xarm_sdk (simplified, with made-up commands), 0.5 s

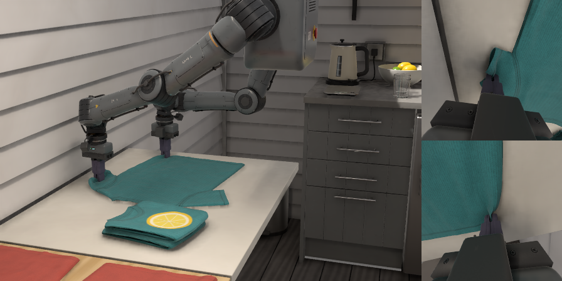R 482 -211 14, 0 0 -100, 99 -13 0, 4. L 597 105 15, 0 0 -100, -99 13 0, 4. Base. Camera -336 1748 647, 30 -92 -26, -95 -31 -1
right.set_servo_cartesian([482.0, -211.0, 14.3, 179.9, -0.2, 82.6])
right.set_gripper_position(39)
left.set_servo_cartesian([596.8, 105.2, 14.6, -179.8, -0.1, -97.4])
left.set_gripper_position(34)
base.move(0.0, 0.0, 0.0)

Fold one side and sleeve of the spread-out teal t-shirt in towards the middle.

right.set_servo_cartesian([478.4, -210.8, 17.3, 178.2, -0.1, 82.6])
right.set_gripper_position(0)
left.set_servo_cartesian([591.3, 106.3, 25.1, -178.6, -0.3, -97.4])
left.set_gripper_position(8)
base.move(-0.1, 0.0, 0.0)
